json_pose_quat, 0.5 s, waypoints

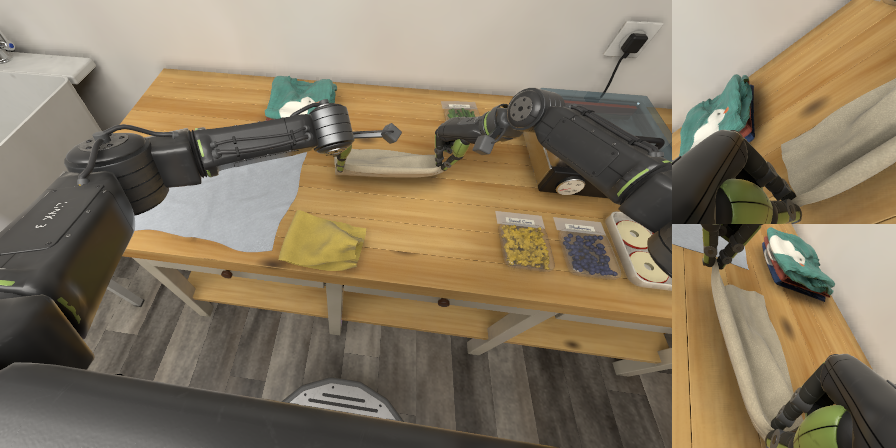R 647 -158 904, 1 2 -100, 64 77 3, 0, tips 15 39 125, 16 53 126, 6 45 63, -10 43 56, -22 42 51. L 610 72 905, 3 -1 -100, -99 -13 -3, 0, tips 15 -42 126, 16 -56 127, 7 -45 63, -10 -43 56, -22 -41 51. Base. Head 8 56. Camera 107 10 1427, 54 8 -84, 14 -99 0
{"right": {"position": [0.647, -0.158, 0.904], "rotation": [0.003, 0.340, 0.940, 0.014], "gripper": 0.000, "thumb": [0.015, 0.039, 0.125], "index": [0.016, 0.053, 0.126], "middle": [0.006, 0.045, 0.063], "ring": [-0.010, 0.043, 0.056], "little": [-0.022, 0.042, 0.051]}, "left": {"position": [0.610, 0.072, 0.905], "rotation": [0.008, -0.753, 0.658, -0.016], "gripper": 0.000, "thumb": [0.015, -0.042, 0.126], "index": [0.016, -0.056, 0.127], "middle": [0.007, -0.045, 0.063], "ring": [-0.010, -0.043, 0.056], "little": [-0.022, -0.041, 0.051]}, "base": [0.000, 0.000, 0.000], "head": [0.141, 0.977]}

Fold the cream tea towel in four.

{"right": {"position": [0.637, -0.160, 0.954], "rotation": [0.011, 0.362, 0.932, 0.031], "thumb": [0.017, 0.060, 0.117], "index": [0.020, 0.031, 0.117], "little": [-0.021, 0.042, 0.051]}, "left": {"position": [0.608, 0.071, 0.956], "rotation": [0.022, -0.740, 0.672, -0.029], "thumb": [0.017, -0.064, 0.118], "index": [0.020, -0.031, 0.117], "little": [-0.021, -0.041, 0.052]}, "head": [0.139, 0.976]}
